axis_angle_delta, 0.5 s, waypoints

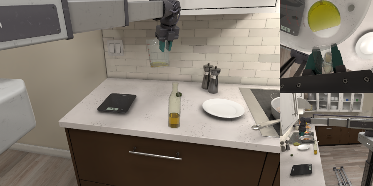R 791 -302 326, 22 15 -96, 53 -85 0, 22. Base. Camera -173 -429 529, 88 24 -41, 25 -97 -4

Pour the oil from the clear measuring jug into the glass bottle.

position: -6.3 -11.1 -0.4; rotation: -0.56 0.77 0.31 21.7; gripper: 0.0
base: 0.0 0.0 0.0
